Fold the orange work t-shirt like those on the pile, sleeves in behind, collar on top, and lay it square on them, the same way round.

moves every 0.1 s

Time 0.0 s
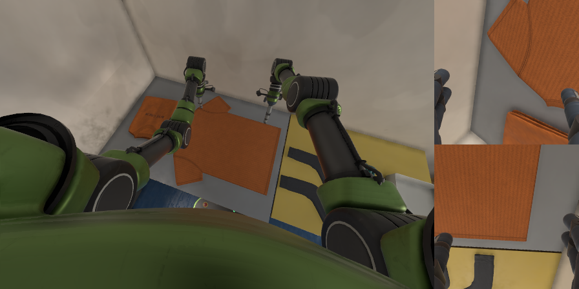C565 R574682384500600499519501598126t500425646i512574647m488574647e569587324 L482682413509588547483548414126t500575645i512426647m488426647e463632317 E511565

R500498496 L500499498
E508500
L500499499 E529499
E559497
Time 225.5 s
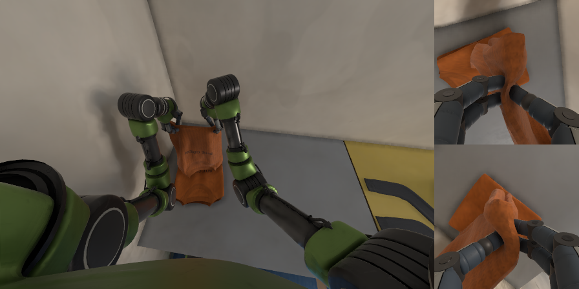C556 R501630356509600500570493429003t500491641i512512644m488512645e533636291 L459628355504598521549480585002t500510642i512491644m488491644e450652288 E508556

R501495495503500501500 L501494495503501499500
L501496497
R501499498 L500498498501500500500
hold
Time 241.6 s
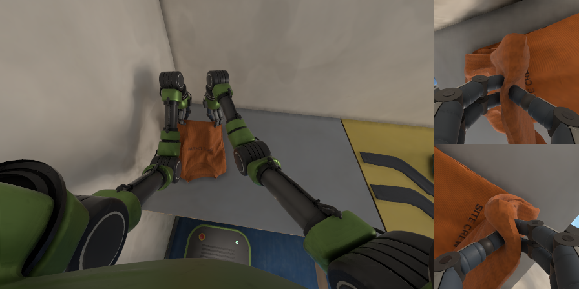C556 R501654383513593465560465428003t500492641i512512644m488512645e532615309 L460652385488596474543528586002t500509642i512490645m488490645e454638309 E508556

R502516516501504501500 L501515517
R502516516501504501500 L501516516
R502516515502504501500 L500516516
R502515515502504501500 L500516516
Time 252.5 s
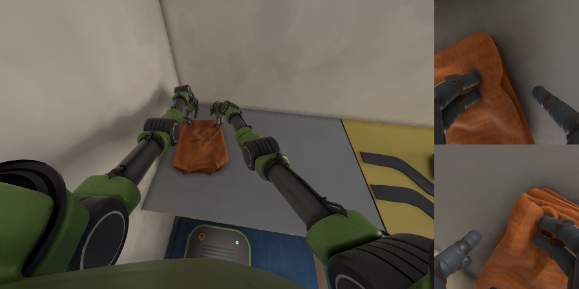C556 R499687421478595524545531416064t500461646i512546646m488538646e540613313 L463691424492599485545517588061t500539646i512461647m488462646e455610333 E508556

R500489505504501502500t500495500i500503500m500504500 L502491506504500498500t500504500i500497500m500496500
R500487506i500501500m500503500 L502488506t500504500i500497500
R500485505503501501500t500497500i500498500m500503500 L502486505503500499500t500504500i500497500m500496500
R500482504t500498500i500497500 L502483505
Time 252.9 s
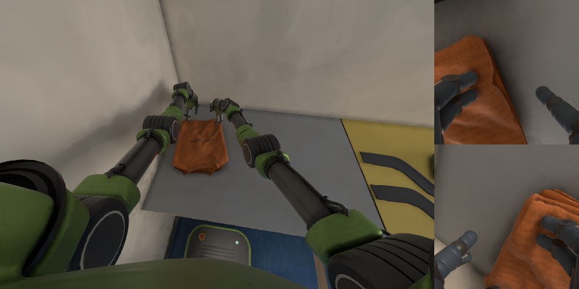C556 R499683425477593528543536417072t500456646i512547646m488543646e540611314 L463687428494599490545512588070t500544646i512457647m488457646e455608334 E508556

R500481502500500500500i500497500 L502483502
R501479502498499499500i500498500 L501480501499500501500
R501478501497499499500 L501479499498500501500
R501478498496499498500 L501478498497500501500
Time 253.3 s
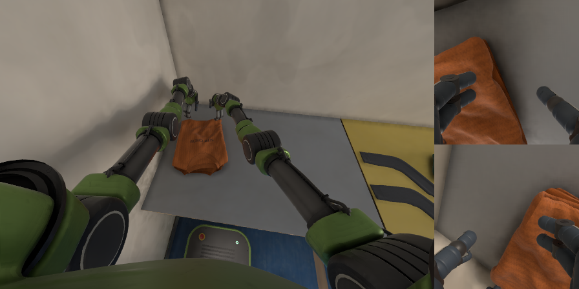C556 R499676427477594526545533417072t500455646i512545646m488543646e539608315 L463680430493599488545514588072t500545646i512457647m488456646e455605335 E508556

R500477497495499498500 L501477496496500501500
R500477496495499498500 L501477495496500502500
R500478495495499498500 L500478494496500502500
R501481494495499498500 L500481493496500502500
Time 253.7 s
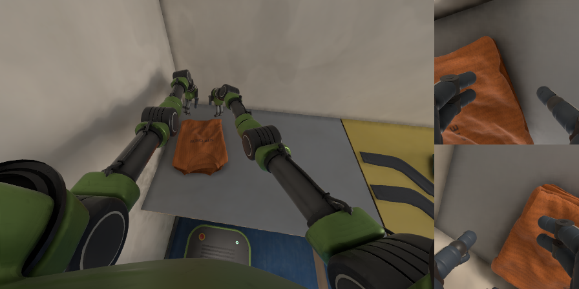C556 R498669426479596520546527416072t500455646i512545646m488543646e539604317 L463674429491598484545518588072t500545646i512456647m488456646e455601337 E508556

R501482494496499498500 L501482493497500502500
R501486495497499498500 L501486494498500501500
R500491495 L501491494498500501500
R501494496499500499500
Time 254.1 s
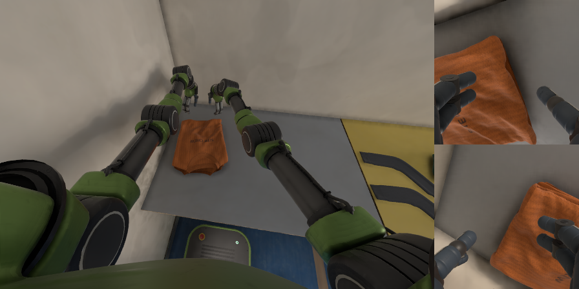C556 R498665426481597515548523415072t500455646i512545646m488543646e538601318 L463669428490597480544522587072t500545646i512456647m488456646e456599337 E508556

hold
L501497496
hold
hold
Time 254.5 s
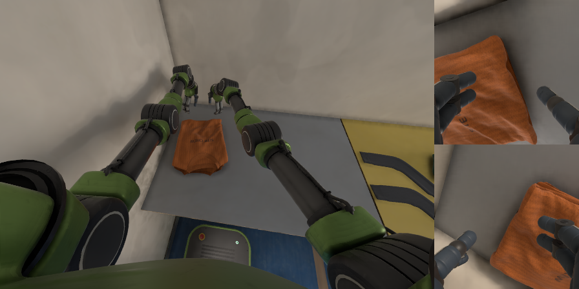C556 R498664426482597515548522415072t500455646i512545646m488543646e538601318 L463668428489597480544523587072t500545646i512456647m488456646e456598337 E508556

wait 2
R502496494499500500500t500497500i500502500m500503500 L500496495t500503500i500497500m500497500
R503494492498499499500t500496500i500503500m500505500 L500493492t500504500i500496500m500496500
R505489489497498498500t500495500i500505500m500506500 L500488487499500500500t500505500i500495500m500495500
R508485485497497497500m500504500 L501483483499501500500i500496500
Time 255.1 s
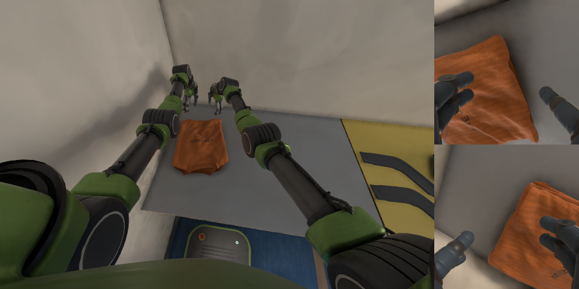C556 R499663424483598513549520415079t500451646i512547646m488547646e538602318 L463667426489597480544523587079t500549646i512453647m488453647e456604335 E508556

R511481479497497496500t500495500i500505500m500505500 L501477478500501500500t500505500i500495500m500495500
R513479475497497496500i500504500 L501475474502501499500i500496500
R513478472497497496500t500495500i500505500m500505500 L500475471503501499500t500505500i500495500m500495500
R514480471497497497500t500496500i500504500m500504500 L499476470503501499500i500496500m500496500
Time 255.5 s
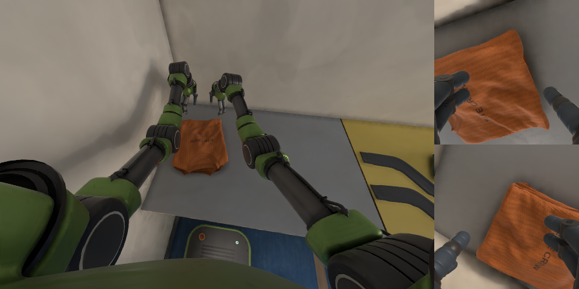C556 R502657418487599509552515416087t500447646i512552647m488552647e540613313 L463659420490598481545521587088t500553646i512449647m488448647e455617328 E508556

R514482470497497497500t500495500i500505500m500505500 L500478471502501499500t500505500i500494500m500495500
R514483470497497497500t500496500i500504500m500504500 L500480471502501499500m500496500
R514484470497497496500t500495500i500505500m500505500 L500482471501500499500t500505500i500495500m500495500
R514485469497497496500t500496500i500504500m500504500 L500483470501500499500t500504500i500496500m500496500
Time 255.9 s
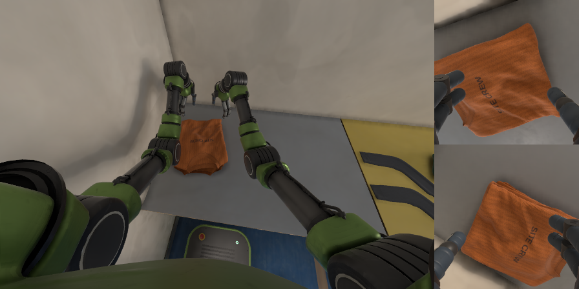C556 R507650407490599506556510418098t500442646i512557647m488557647e542622308 L463652409491598485547517587098t500558646i512443647m488443647e455627321 E508556

R514487468497497496500t500495500i500505500m500505500 L500484470501501499500t500506500i500495500m500495500
R514487468497497497500t500496500i500504500m500504500 L500485470501501499500i500496500m500496500
R514488468497497497500t500495500i500505500m500505500 L500487470501501499500t500505500i500495500m500495500
R514489468497497497500t500496500i500505500m500505500 L500488471501500499500t500504500i500495500m500495500
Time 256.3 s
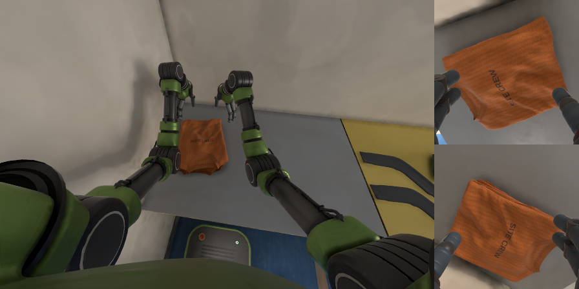C556 R513645395495600502560504420111t500435646i512563647m488563647e543628303 L463646398493599488548514587111t500565646i512437647m488437647e454633316 E508556

R514490467497497497500t500495500i500505500m500505500 L500489471501500499500t500505500i500495500m500495500
R514490467497497497500t500496500i500504500m500504500 L500489470501501499500t500504500i500496500m500496500
R514492467497498497500t500495500i500504500m500504500 L499490470501501499500t500504500i500496500m500496500
R514492467497498497500t500496500i500504500m500504500 L499491470502501499500t500504500i500496500m500496500
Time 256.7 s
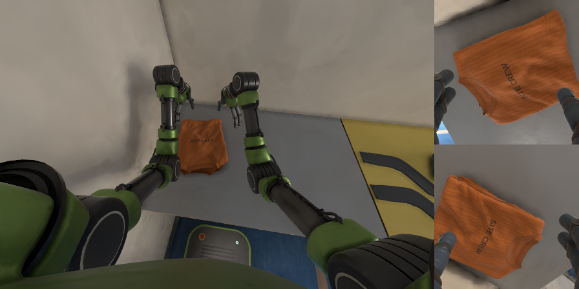C556 R518642383499600499563500422123t500429646i512570647m488570647e545633299 L462642387494599490549512587124t500571646i512430647m488430647e454638310 E508556

R514493467497498497500t500496500i500504500m500504500 L500492470502500499500t500504500i500496500m500496500
R513493467497497497500i500503500m500503500 L500492470503500498500m500497500
R514493467 L500493471504500498500
R514494467498498498500 L500494471504501497500
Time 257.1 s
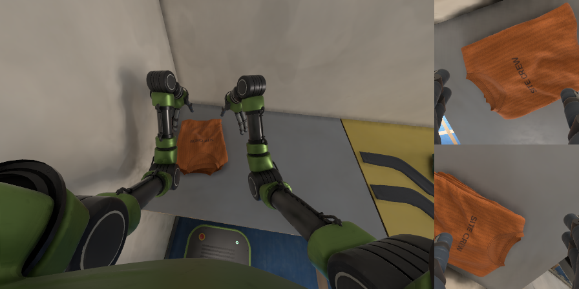C556 R522639371502600496565495424126t500425646i512574646m488574646e547637294 L462639377496600494549507587126t500575646i512426647m488426646e453643304 E508556

R513495469498498498500 L500494473504501497500
R510496473 L500495477504501497500
R507497481499499499500 L500497483504500498500
R505498488499499499500 L500498488
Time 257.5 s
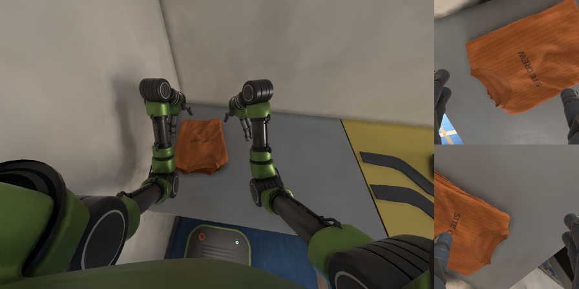C556 R526638362504600495566493425126t500425646i512574646m488574646e548641290 L462638369499600499550501587126t500575646i512426647m488426647e452647297 E508556

R503499493
hold
L500500499500500500500
R500499499
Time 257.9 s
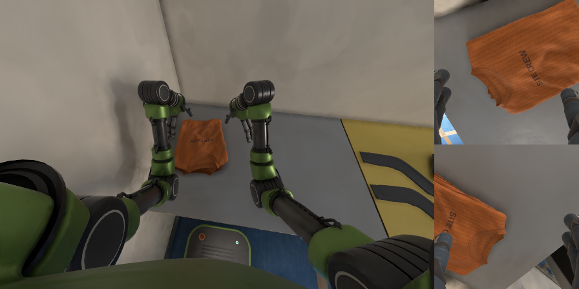C556 R527638360505600494567492426126t500425646i512574646m488574646e548641289 L462638367500600500550500587126t500575646i512426647m488426647e452648296 E508556

hold
hold
hold
L501499499
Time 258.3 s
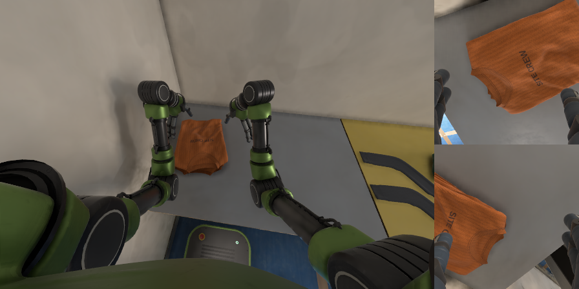C556 R527638360505600494567492426126t500425646i512574646m488574646e548641290 L462638368500600501550500587126t500575646i512426647m488426647e452648296 E508556

hold
hold
hold
hold
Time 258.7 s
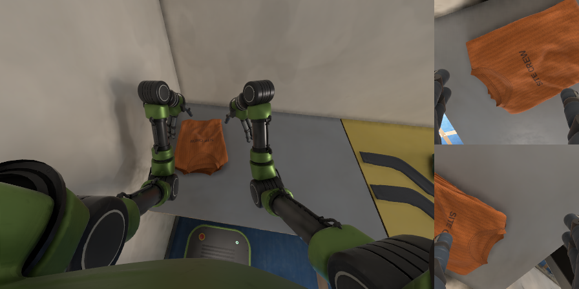C556 R527638360505600494567492426126t500425646i512574646m488574646e548641290 L462638368500600501550500587126t500575646i512426647m488426647e452648296 E508556

done
